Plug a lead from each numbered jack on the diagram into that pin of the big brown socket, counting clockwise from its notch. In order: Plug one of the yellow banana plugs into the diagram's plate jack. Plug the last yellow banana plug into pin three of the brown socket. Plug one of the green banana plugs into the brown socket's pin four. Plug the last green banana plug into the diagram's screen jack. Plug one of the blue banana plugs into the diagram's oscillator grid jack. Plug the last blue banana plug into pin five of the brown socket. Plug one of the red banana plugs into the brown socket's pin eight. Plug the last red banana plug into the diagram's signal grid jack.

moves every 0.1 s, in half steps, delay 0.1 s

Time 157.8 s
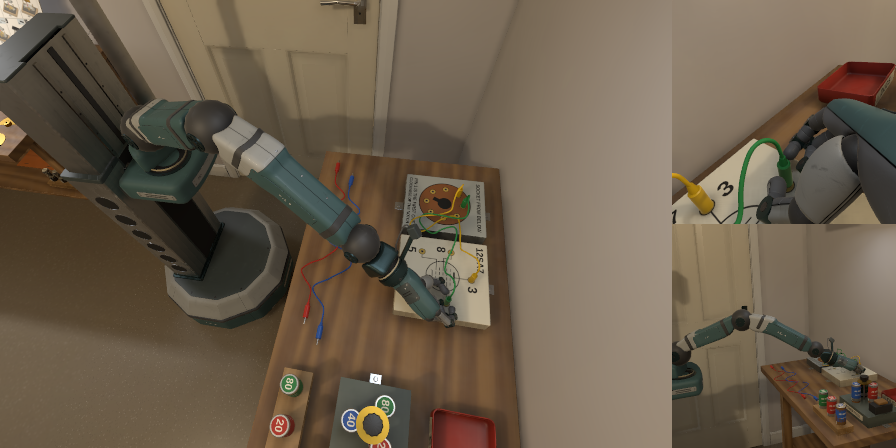C559 R554677309577562515518502402012t518528606i517566608m506543574e439610373

R503502501503500501500t500504500i501495500
R503502501i500495500
R501502502500500500500t500502500i500495500
Rt500502500i500495500
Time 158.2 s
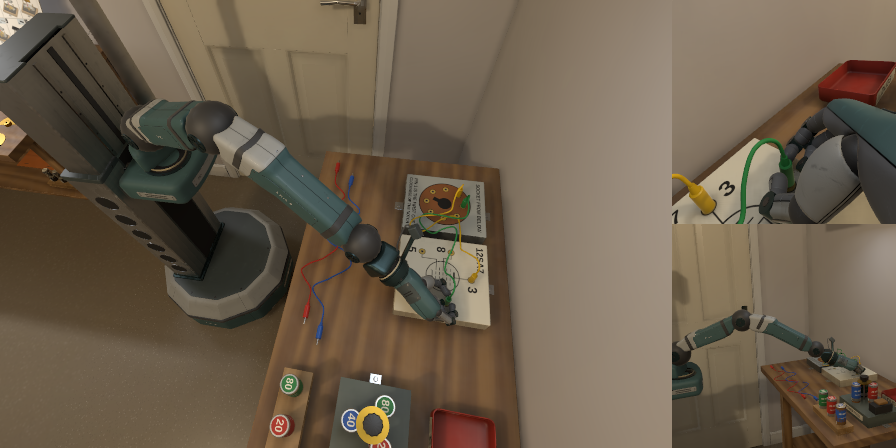C559 R554677310576563516518503402005t518532606i518560608m506543574e439611373

Rt500503500i501495500
Rt500503500i500500499
Rt501506496i502493495m500500499
Rt502514491i503485490m500500497
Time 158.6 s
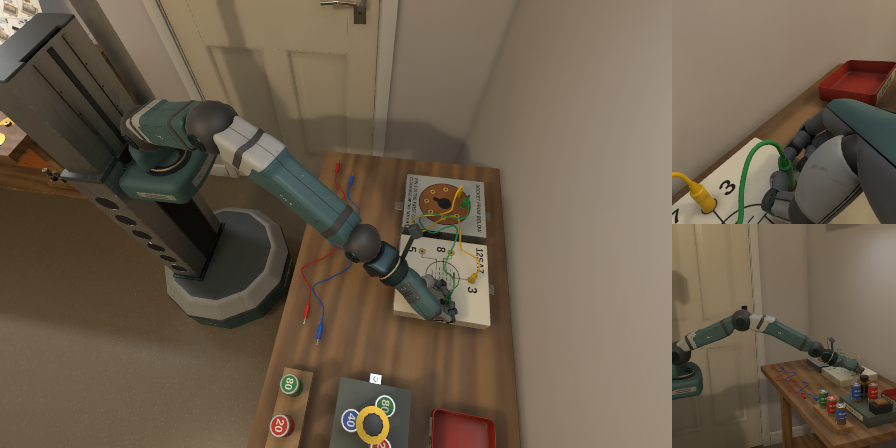C559 R554677310576562516518503402001t518534607i519557608m506543574e439611373

Rt502520487i504479485
Rm500500497
Rt503520487i504480485m500500497
Rm500500497
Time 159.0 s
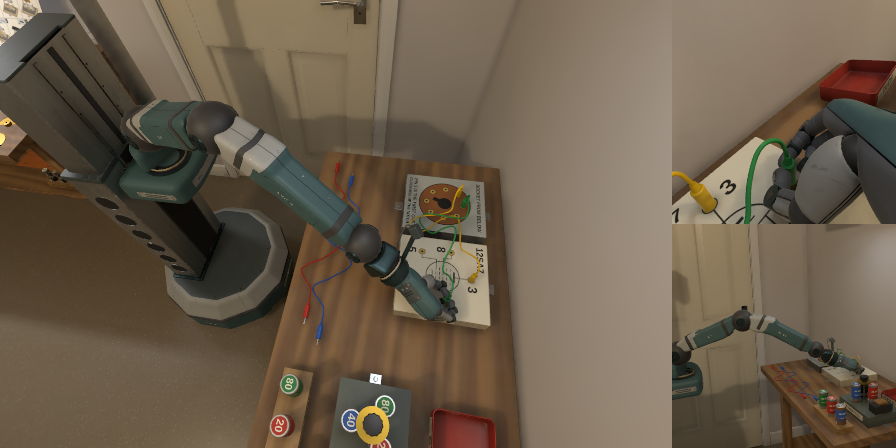C559 R555677310576562516518503402000t518537604i519554607m506543571e439611373

Rt504522487i505478485m500500497
Rt503521487m500500497
R497498499
Rt503521486i505478483m500500497
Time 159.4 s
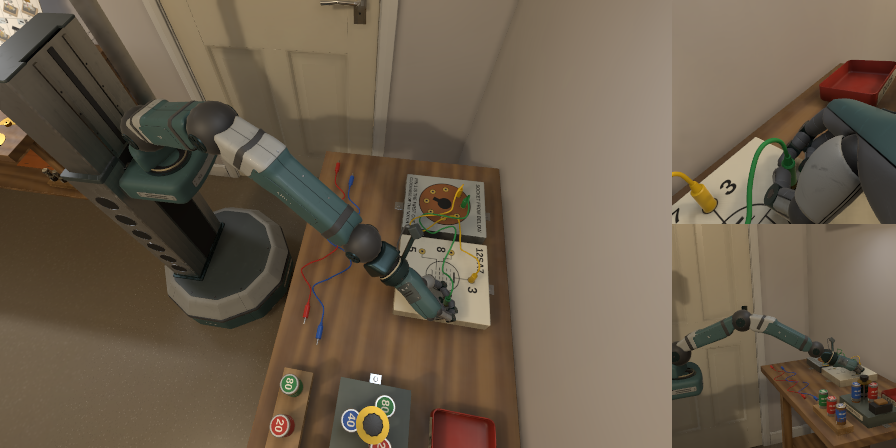C559 R554677310576562516518503402000t518537605i519554608m506544567e439611373

hold
Rt503518489i504482487
Rt501507497i501492496m500500501
R500500500t500499500i499500500
R498500501t500497500i500502500
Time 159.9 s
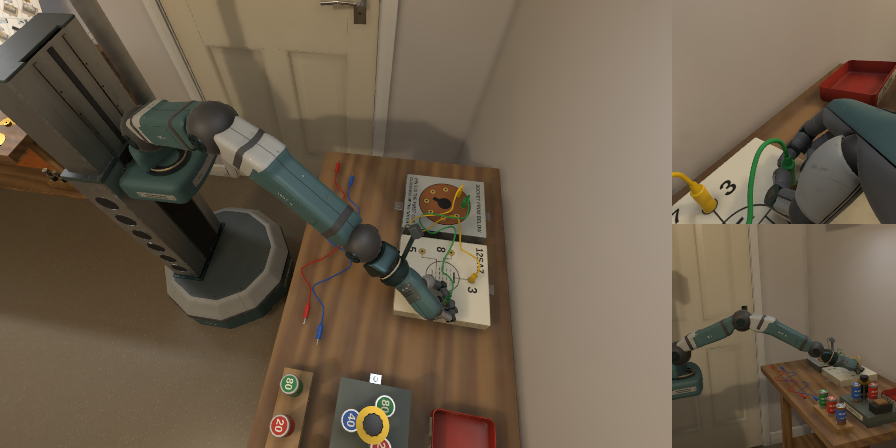C559 R554677310576562516518503402000t517537605i519554608m506544564e439611373

Rt500496501i499504499m500500501
R496500500t500490501i499511499m500499503
R493500499t500490502i499512499m500498504
Rt500497500i499508499m500500506
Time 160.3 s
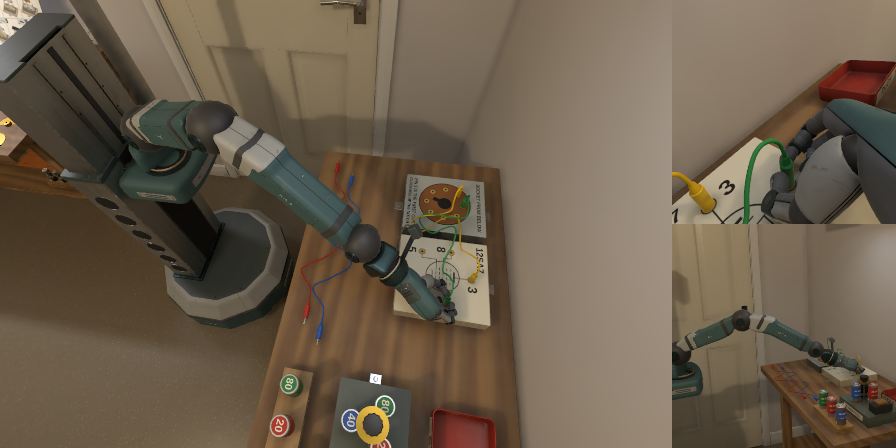C559 R554677310576563516518503402009t517528607i518563608m506543567e439610373

Ri500501500m500501505
Rm500501504
hold
Rt500505500i500496500
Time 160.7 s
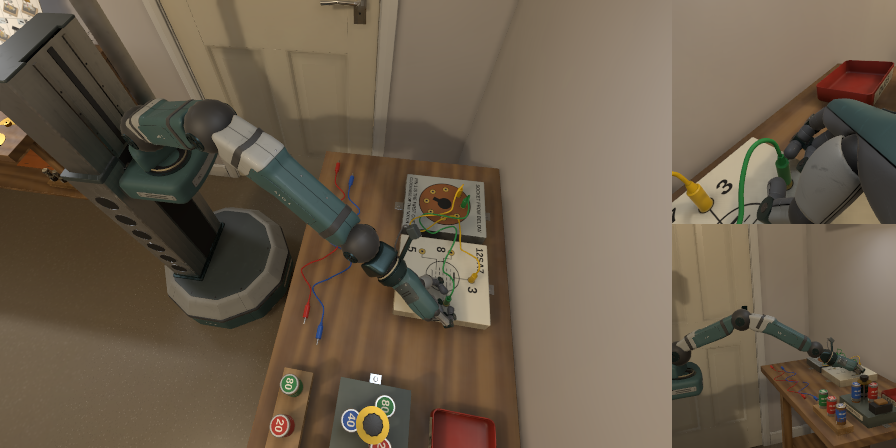C559 R553677310576563516518503402012t517527606i517567608m506543573e438610373

Rt500504500i500495500
Ri500495500
Rt500502500i500495500
Ri500495500
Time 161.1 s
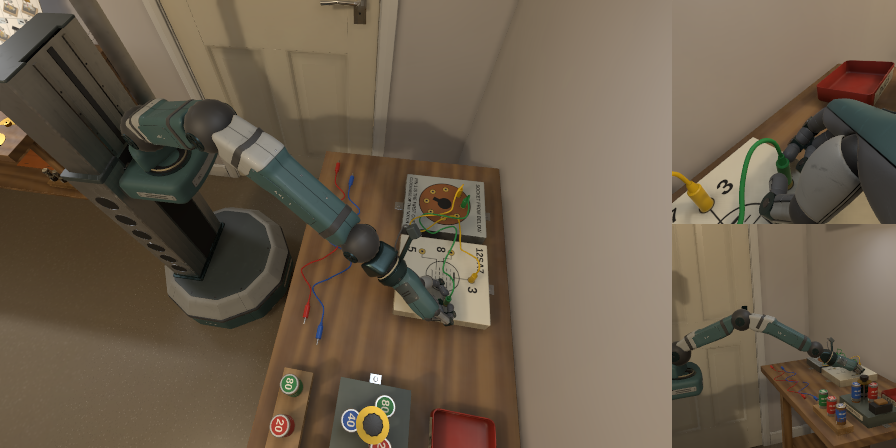C559 R553677310576563516518503402006t517531606i518562608m506543574e439610373

Rt500502500i500495500
Rt500503500i500495500
Rt500502500i500500499
Rt501507496i502492495m500501499
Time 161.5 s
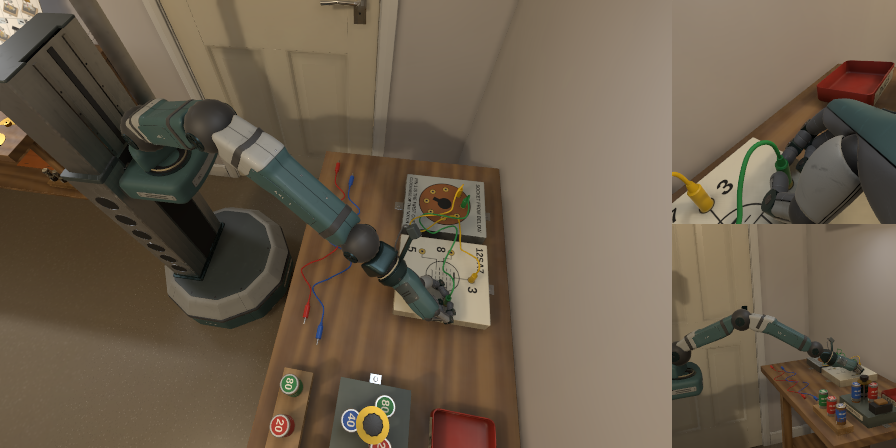C559 R553677310576562516518503402002t517534607i518558609m506543574e439610373

Rt503516490i504484489m500500497
Rt503523484i505477483
Rt503521486m500500497
Rt504522485i506476482m500500497
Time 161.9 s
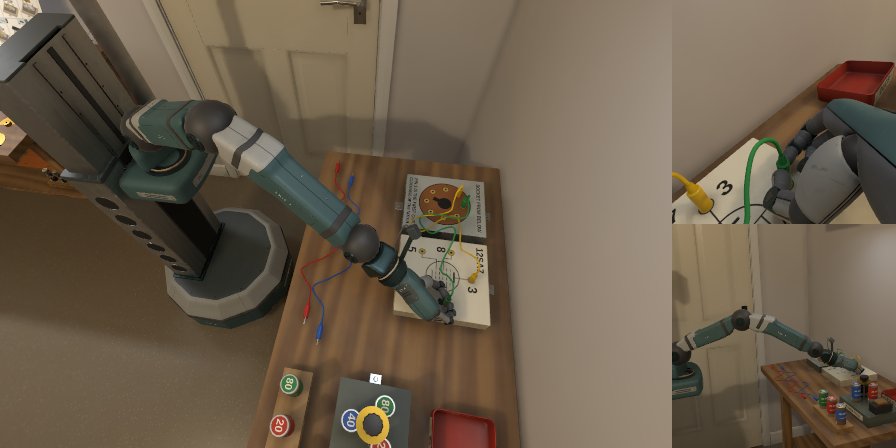C559 R553677309577562516518503402000t517536606i518558608m506543571e439610373

Rm500500497
Ri506475481m500500497
Rm500500497
hold
Rt504522485i506476480m500500497
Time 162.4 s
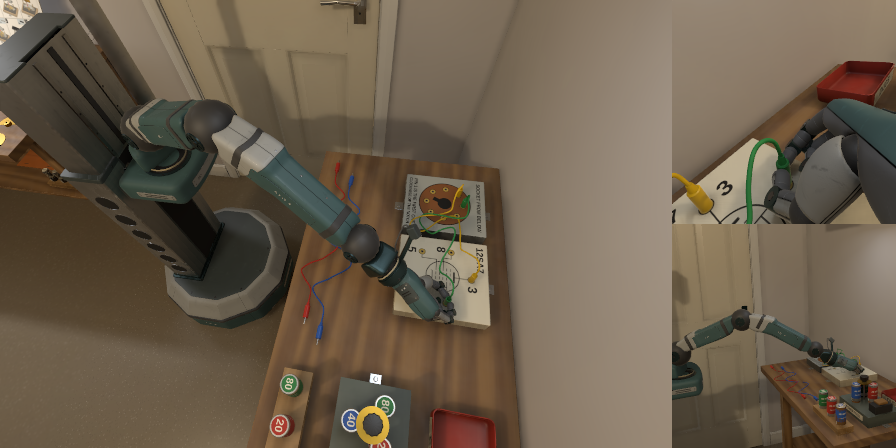C559 R553677309577562516518503402000t517536606i518558609m506543566e439610373

hold
hold
R502502504499496507500m500501499
R504504503497492515500
R505508504498494513500
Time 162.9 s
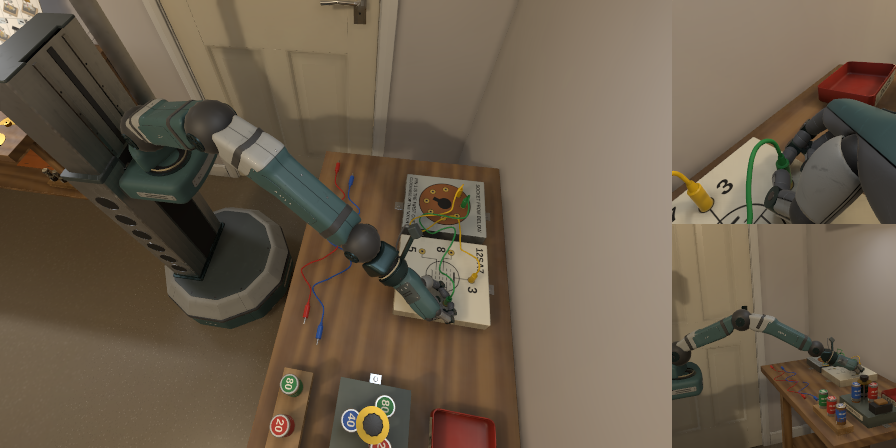C559 R554677310574565516519503402000t517536606i518558609m506544563e439610373

R503510505
R500514504
R498516505
R496518505
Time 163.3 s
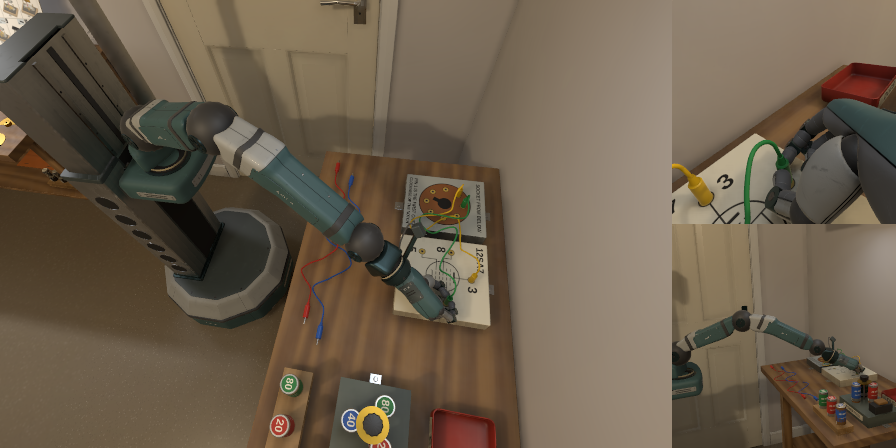C559 R554678310572568517521502402000t516536606i519558609m506544563e439611373

R496518502
R497520499
R499520498
R500522500
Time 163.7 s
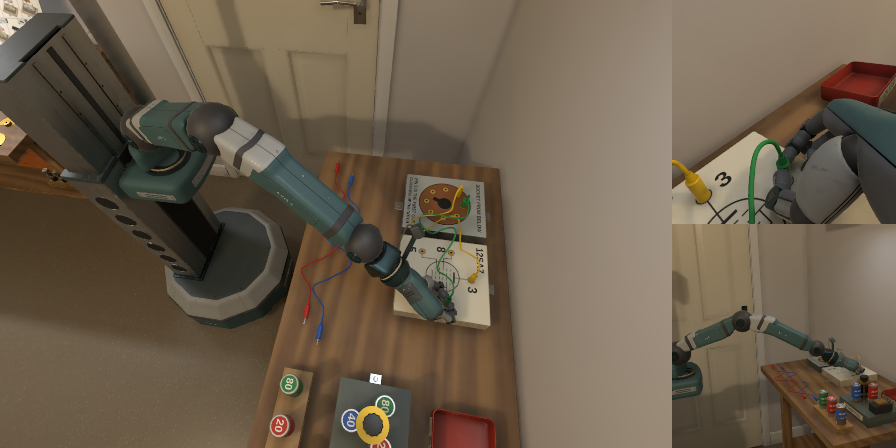C559 R554679310572568517521502402000t516536605i519558609m506544563e439612373

R503524501
R504524503
R503524505t505522487i506476480m500501499
R501524506t504522485i505476481
R499524507
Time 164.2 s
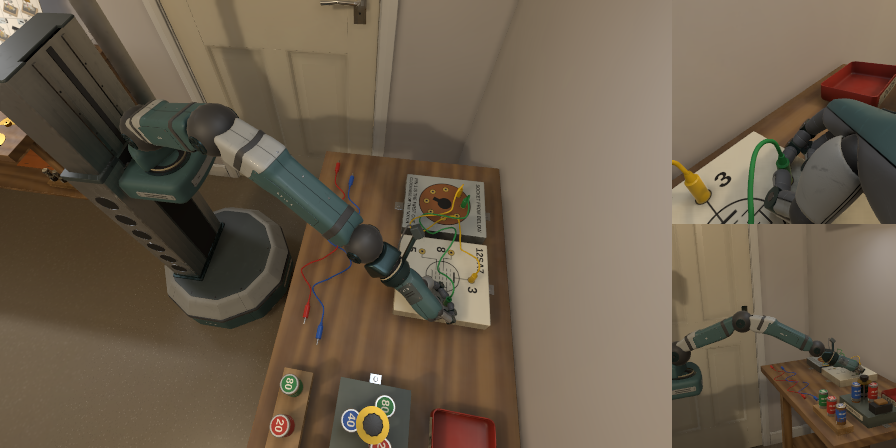C559 R554679310572567517521502402001t517536605i519558609m506545563e439612373

R497524506
R496524505
R497522504
R499522503
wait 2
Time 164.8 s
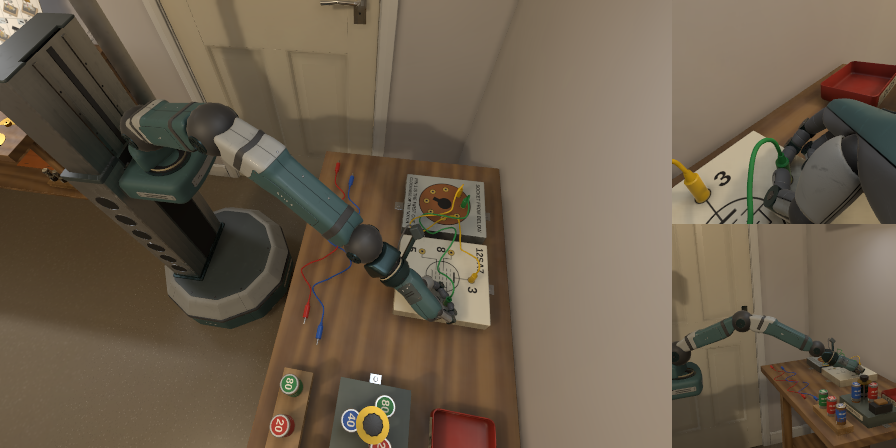C559 R554679310572568517521502402000t518536605i519558609m506545562e439612373

R501514502t502512494i502486492
R503506501t500500501i500499500
R498500501t500498500i500502500
R493494499t500495501i500504500
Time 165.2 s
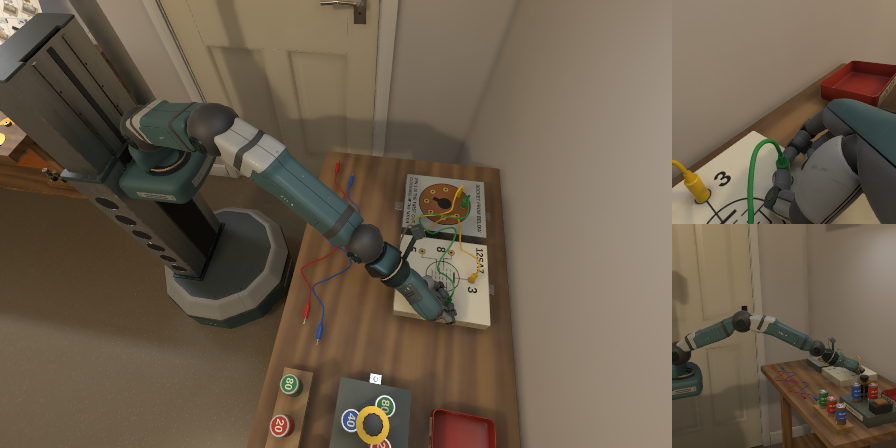C559 R553679310571568517521503402002t517535605i519558609m506545562e439612373

R489484497500502500500t499489500i499512499m500499503
R486474499t498480504i497523500m500499506
R480460504497498504500t497483508i497522506
R473444512494492510500t499486507i498513506m500500506
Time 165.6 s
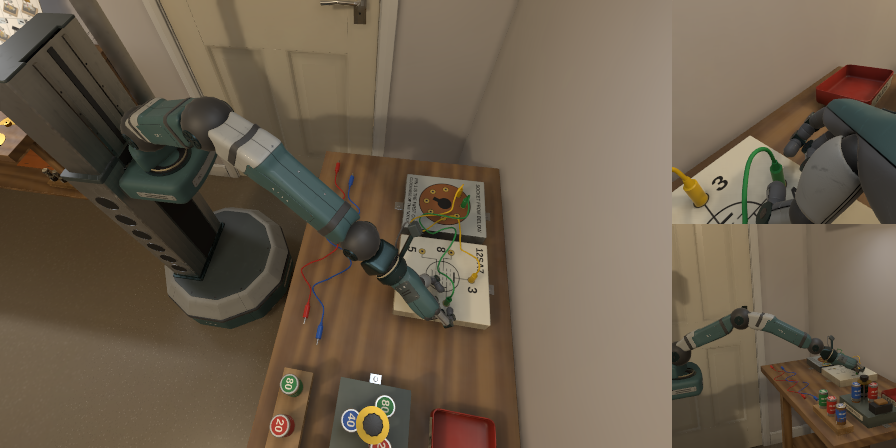C559 R551675310571568517521503402025t516520608i517576610m506544566e438608373

R462432531488486516500t498493504i499504504m500500506
R453432552485480519500t499497502
R449446570484476520500m500499503
R449464582484474520500t501500500
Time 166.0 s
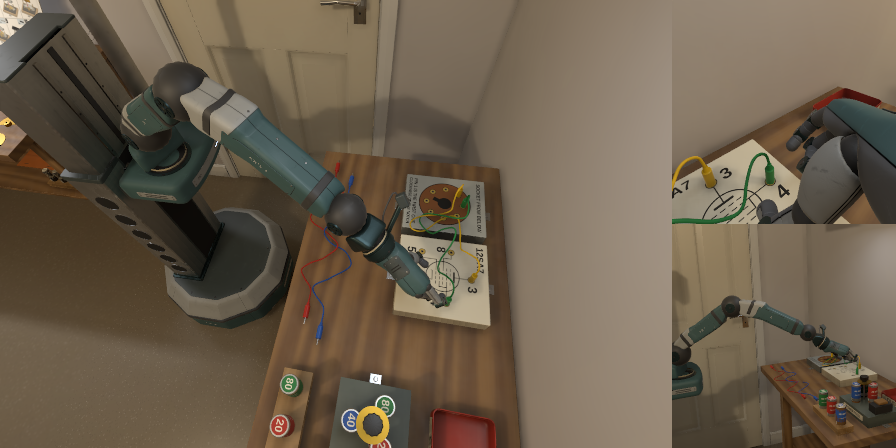C559 R542661318561577517531496405038t514511614i515584615m506544573e430594379

R451482590484472520500m500500501
R454494593484472520500
R458506595485472519500
R461514593485470519500
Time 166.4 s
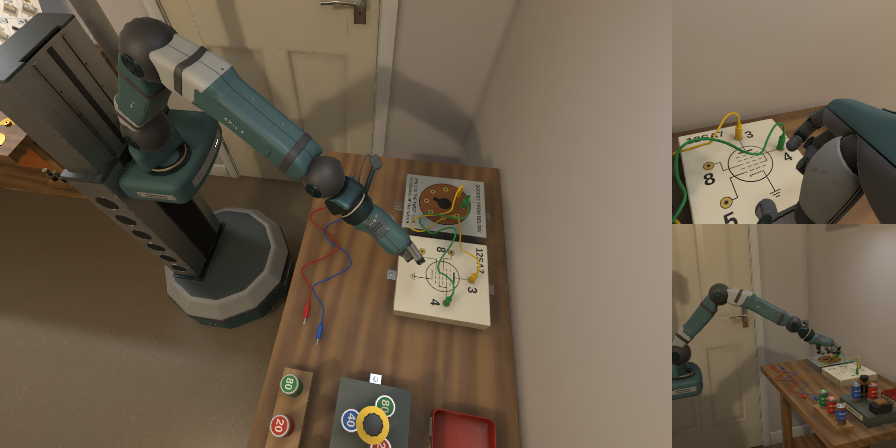C559 R531658336546587517550490414038t515511614i515584615m506544574e421581388

R463520592485470519500
R465524591486470516500
R466526589486470516500
R469528587486468516500
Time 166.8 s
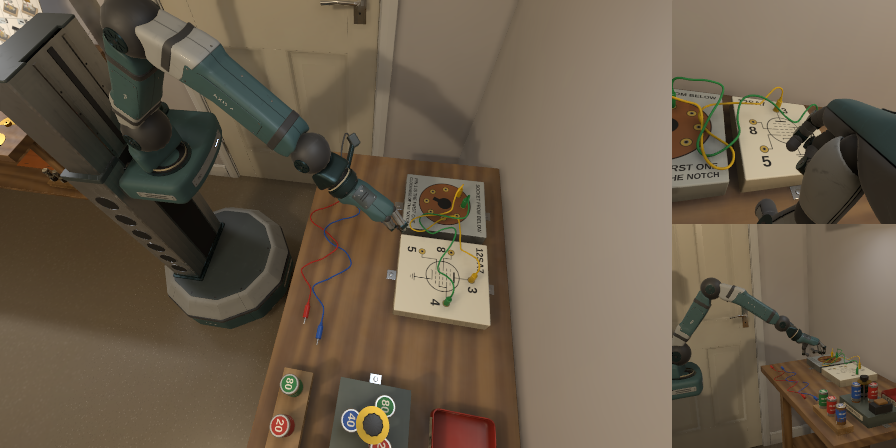C559 R522663355531594515569489428038t515511614i515584615m506544574e415574396

R470528584485468515500
R470530584484468513500
R472532583486468512500
R473532580487468514500
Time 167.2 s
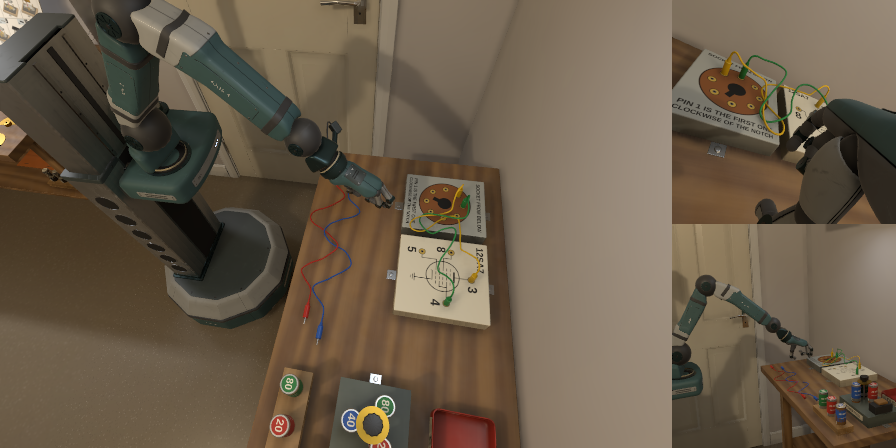C559 R514670372518598510585489448038t515510614i515584615m506544574e411571402

R472532579487468514500
R472532579486468512500
R474532578487468509500
R474532575487468509500
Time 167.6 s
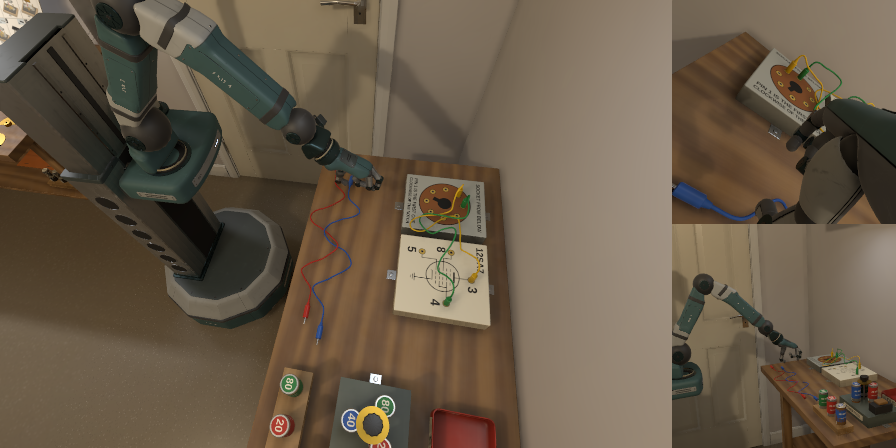C559 R508677388508600503595493471038t515511614i515584615m506544574e409570406

R478526561490472507500
R484518547492480506500
R492508527
R497502511
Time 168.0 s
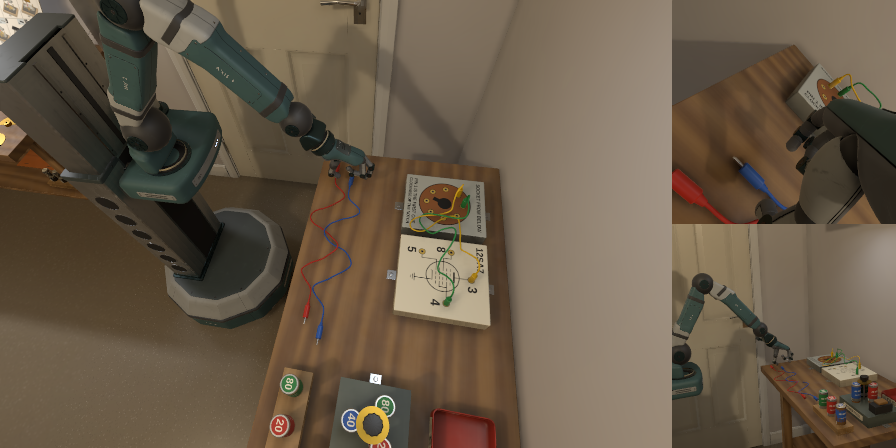C559 R503682399503600496599496489038t515510614i515584615m506544574e409569410

R499500503500500500500
hold
Rt501503496i501495493
R500506500t501505493
R500512500t501505494i501495494
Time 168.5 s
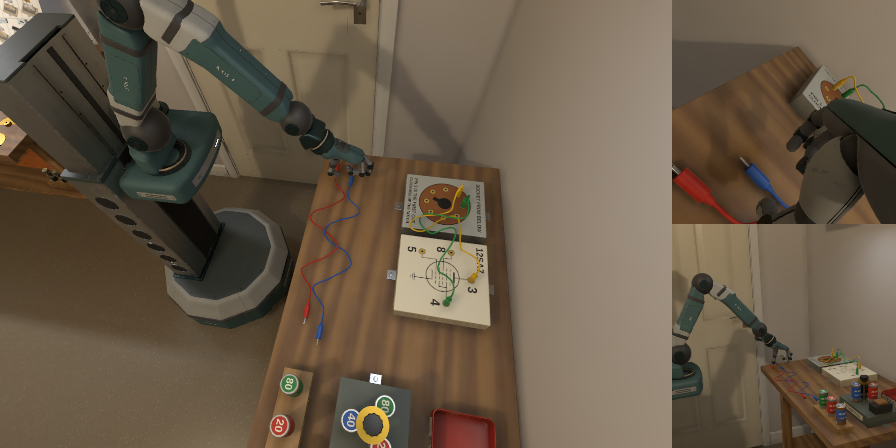C559 R503682399503600496599496489035t515512612i516580611m506544574e409569410

R501516497t500504496i500496498
R501516497t500505499i500496500
R500514500t500505499i500495500
R500514500t501505500i501495500
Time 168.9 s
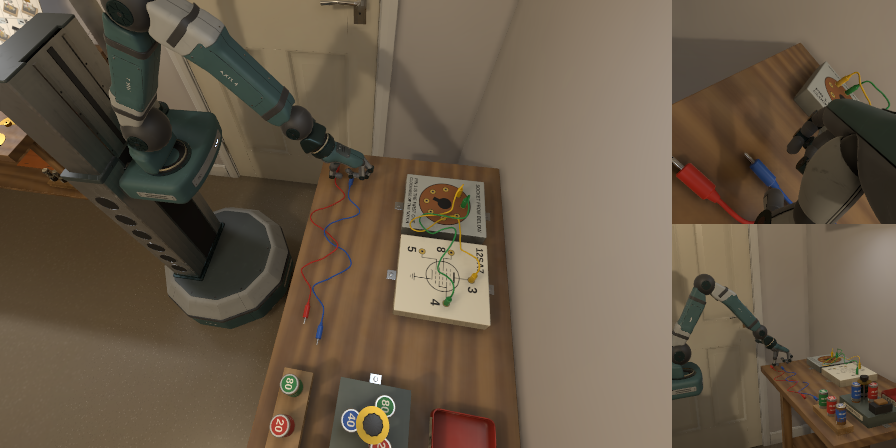C559 R503685399503600496599497489026t516518607i516575608m506544574e411570410

R500514500i501495500
R500512500t501502500i501495500
R500512500i500495500
R500512500t500501500i500495500
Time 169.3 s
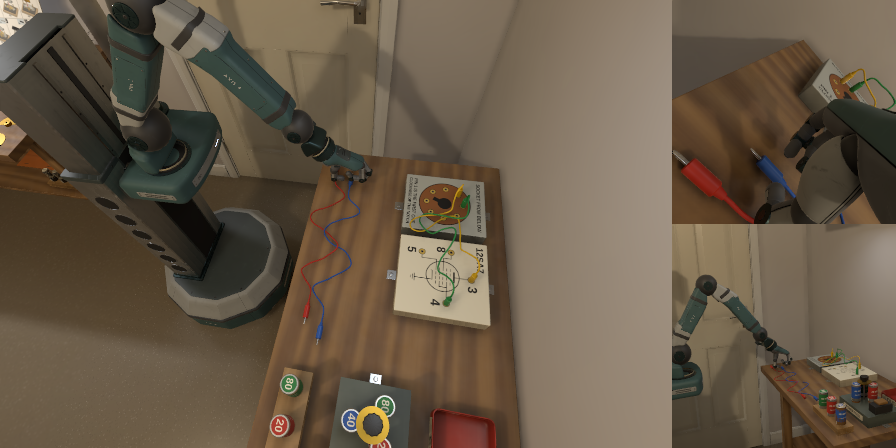C559 R503688399503600496599496489019t517523607i517569608m506544574e413571409

R500512500t500503500i500495500
R500512500t501504500i501495500
R500512500t501505500i501495500
R499510498i501495500
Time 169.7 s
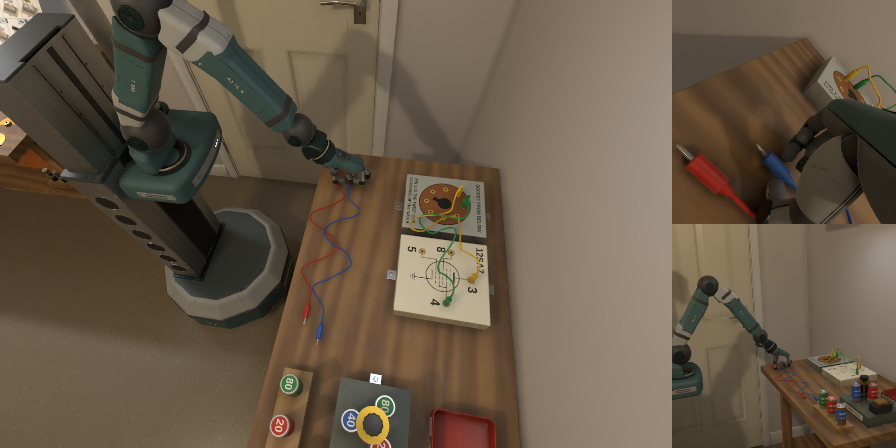C559 R503690399503600496599496489013t517526607i518563608m506544574e415572409

Rt500504500i500495500
R500504500t499499500i500495500
R500502500i500495500
R500500500i501495500
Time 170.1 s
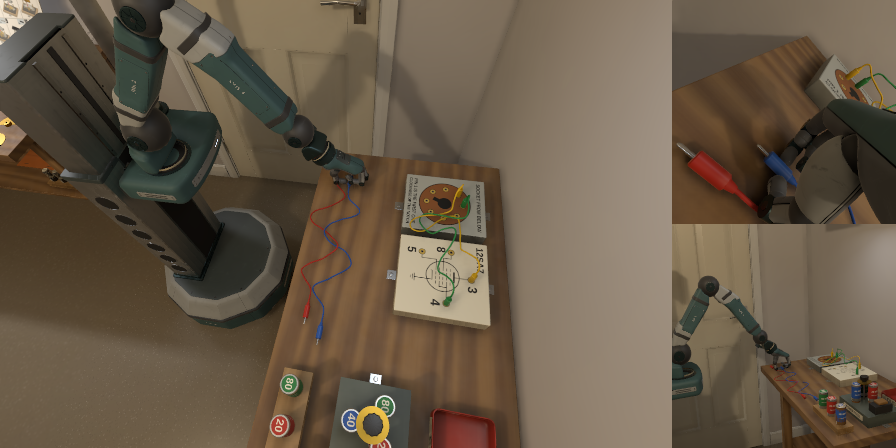C559 R503691399503600496599496489007t517528606i518557608m506544574e416573409

Ri501495500
Rt500499500i501495499
Ri500495499
Rt501501500i500499500
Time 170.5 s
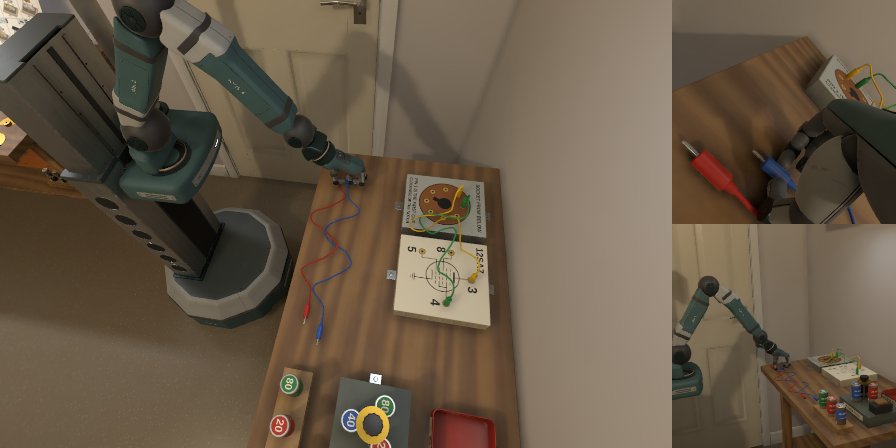C559 R503691399503600496599497489006t517527606i520551608m506544574e416573409

Rt501509497i501493495m500500498
Rt502517493i503487490m500500497
Rt502522489i503482485m500500497
Rt503520489i502481485m500500497
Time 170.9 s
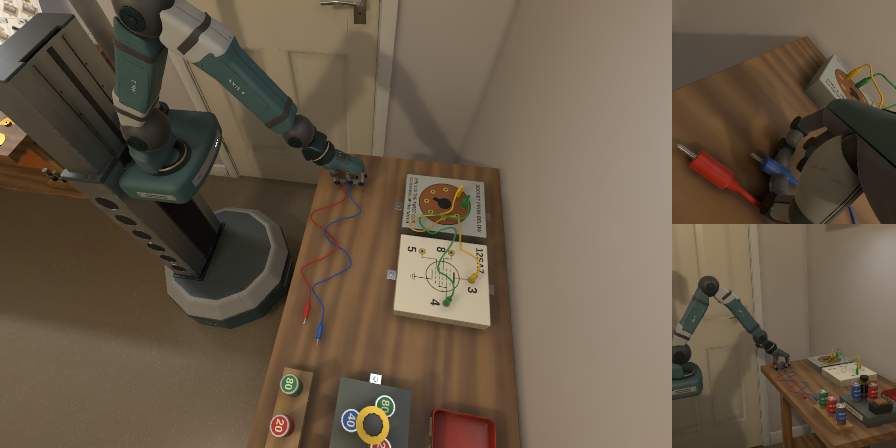C559 R503691399503600496599496489000t517533606i520552608m506544572e416573409

Rt503519489i504479484m500500497
Rm500500497
R502500499m500500497
R502490499
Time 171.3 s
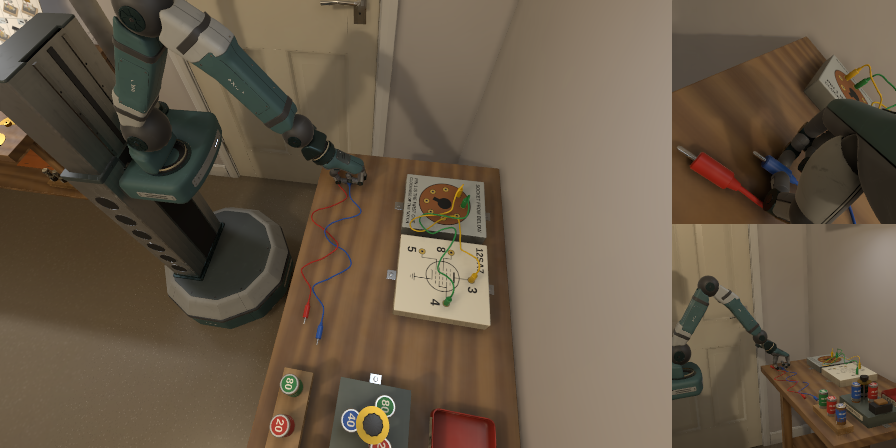C559 R503691399503600496599496489000t517534606i519552609m507544568e415572409

R501476497i505478482m500500497
R506456490495496498500
R515440481490492494500m500500497
R526432463483488493500
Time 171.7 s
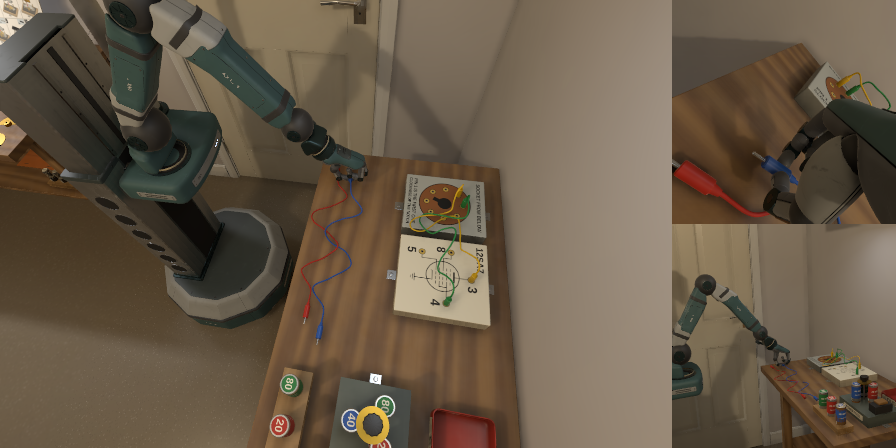C559 R504684398504600494600495491000t517534606i519553609m507544565e412571409

R536428449476484490500
R545430440474484489500m500501499
R547434436474486489500
R548442433472486490500
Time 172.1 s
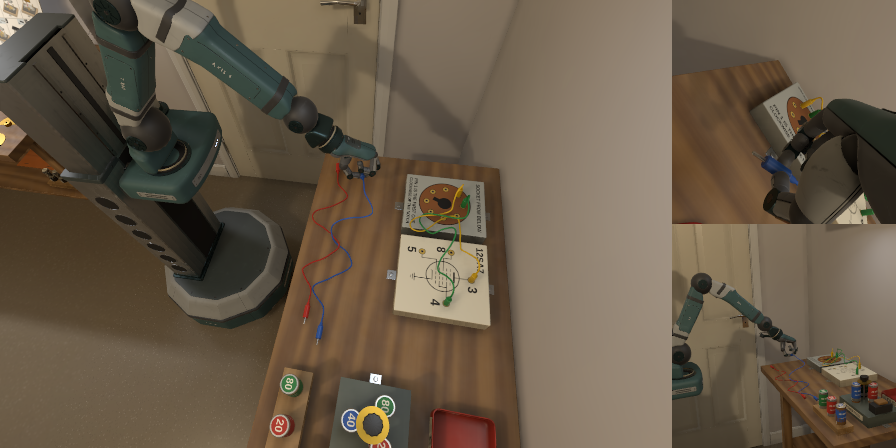C559 R513669386513597478599488504000t517534606i519553609m507545563e408569408

R550446428470486491500
R552450427468486492500
R552456424468488492500
R556464422468488492500
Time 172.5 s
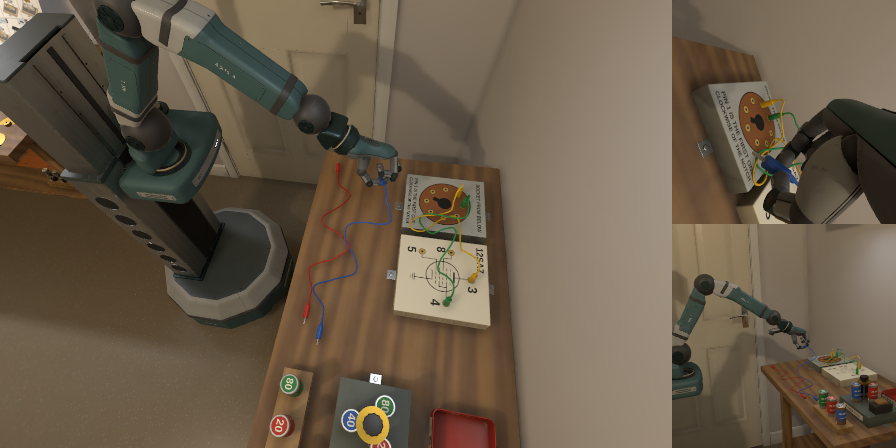C559 R524657371522589460597484517000t517534606i519553609m507545563e410570405

R557474420468490492500
R559488419467490493500
R557502420465490494500
R556526422465490494500
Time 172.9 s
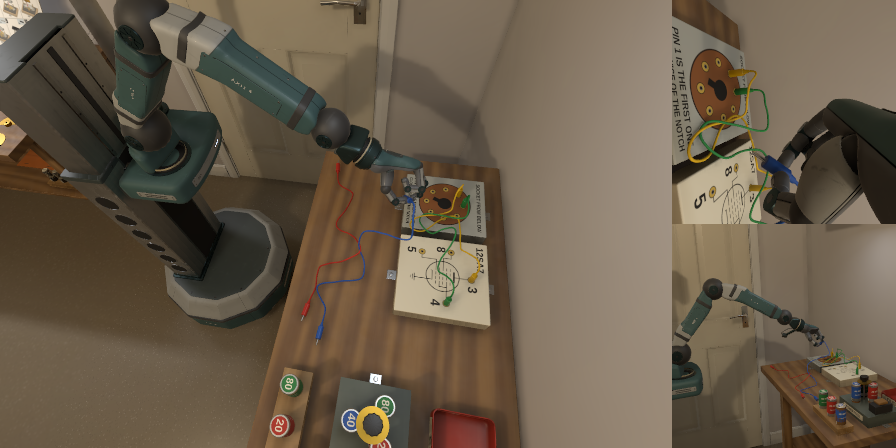C559 R537652353530576442595485529000t517534606i519553609m507545563e418575400

R551548430465490494500
R538568448466490496500
R526578463469490496500
R515570478476492497500
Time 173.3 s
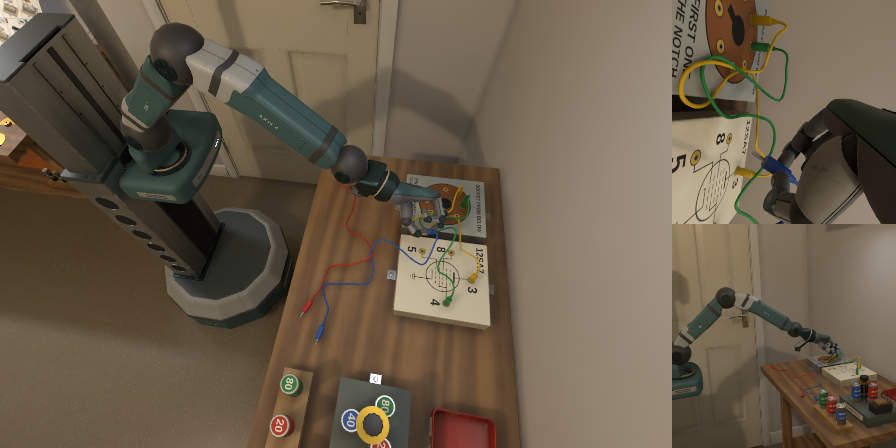C559 R547662339537559428592491539000t517534606i519553609m507545563e430586393

R508552489483494498500
R503526496
R500510500497500499500
hold
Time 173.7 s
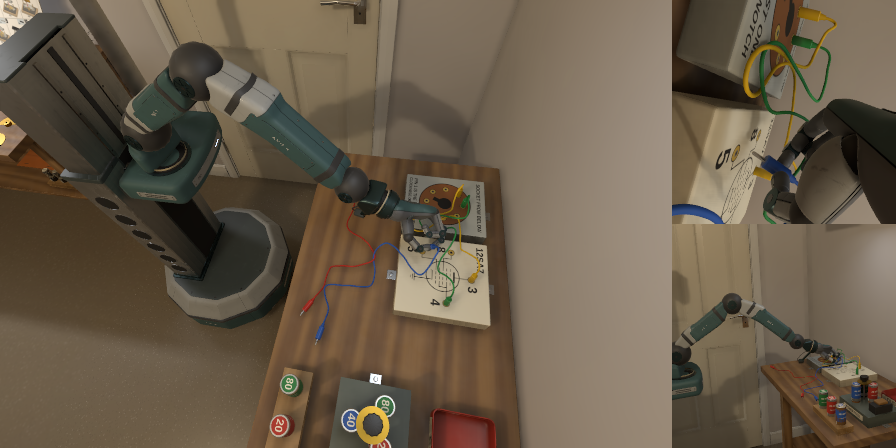C559 R549671337540550423590494543000t517534606i519553609m507545563e435593390

hold
R500498500500500500500
R499500498
R499508494
R500516491
R502518492
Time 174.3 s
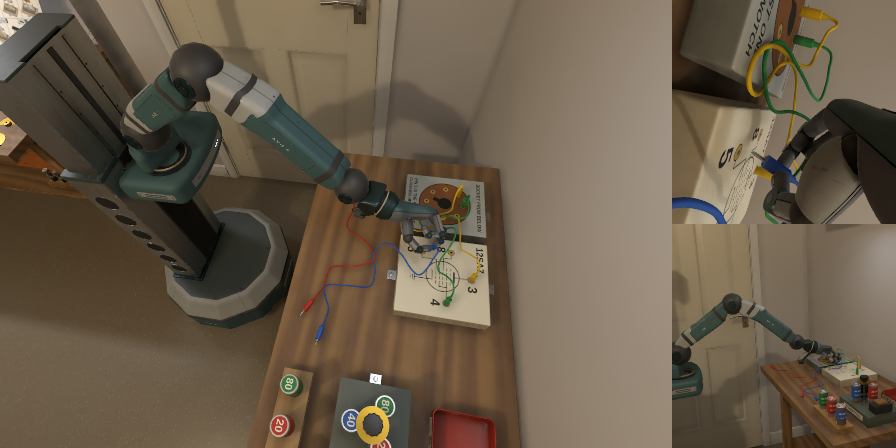C559 R548672336540550423590494543000t517534606i519553609m507545563e436593390

R502514495500500500500
R499510498
R496506500
R494506501
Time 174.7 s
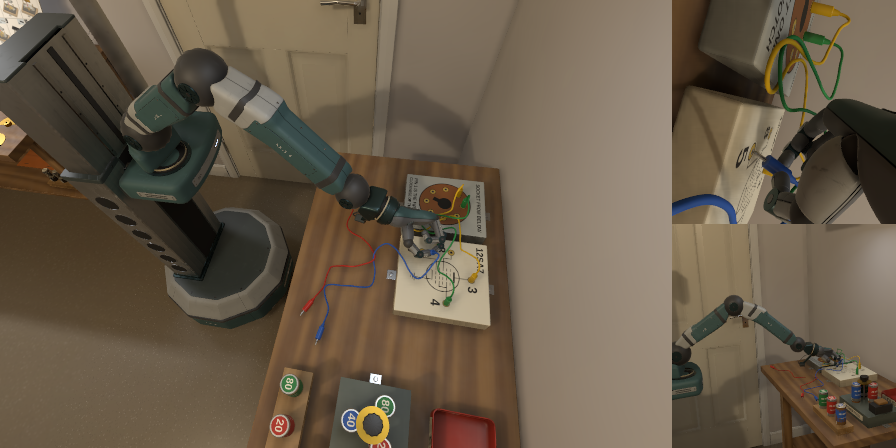C559 R549675335540550423590494542000t516534606i519553609m507545563e437595389

R492506502
R492506502
R494502501
R497504504
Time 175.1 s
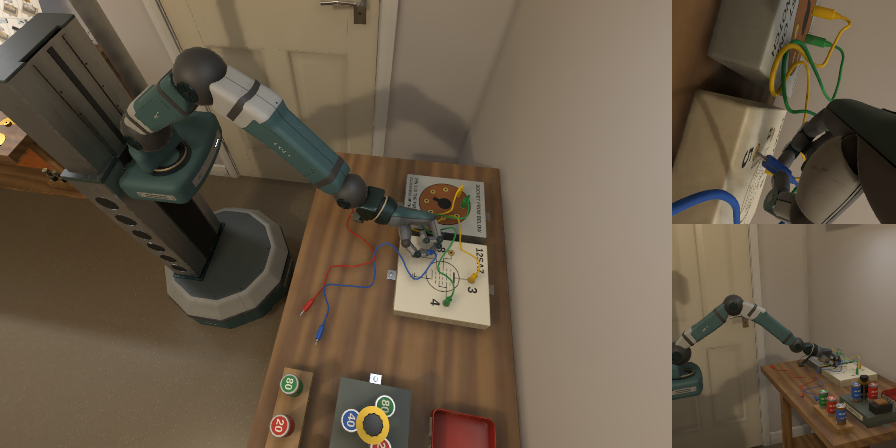C559 R548675335539550423590494542000t517534606i519553609m507545563e436595389

R499504507501500502500
R498504513507500505500
R493502517513502507500
R491504516518504508500
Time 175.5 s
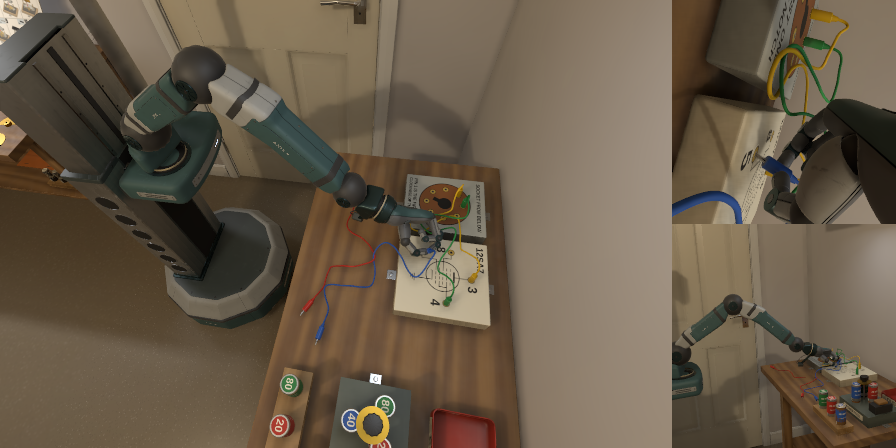C559 R547675336539552424591494542000t516534606i519553609m507545563e436594390

R489504517518506508500
R490504512518506508500
R493506508518506508500
hold
